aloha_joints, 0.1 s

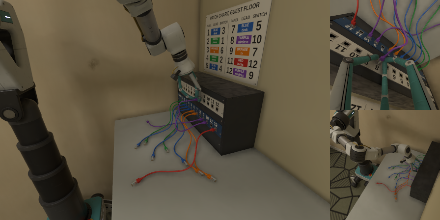R joints 102 25 -125 97 74 -46 -16, 707 -45 1013, 39 14 -91, -16 98 8, 13, tips 0 -28 200, 5 2 200, -5 2 200. Torso joints 482. Base. Camera 395 -685 1262, 22 89 -40, 96 -27 -6
[1.788, 0.435, -2.177, 1.694, 1.285, -0.797, -0.285, 0.07, 0.000, -0.028, 0.200, 0.005, 0.002, 0.200, -0.005, 0.002, 0.200, 0.482, 0.000, 0.000, 0.000]

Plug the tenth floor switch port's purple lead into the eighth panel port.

[1.795, 0.433, -2.188, 1.760, 1.194, -0.865, -0.200, 0.00, 0.000, -0.023, 0.200, 0.002, 0.001, 0.200, -0.002, 0.001, 0.199, 0.482, 0.000, 0.000, 0.000]
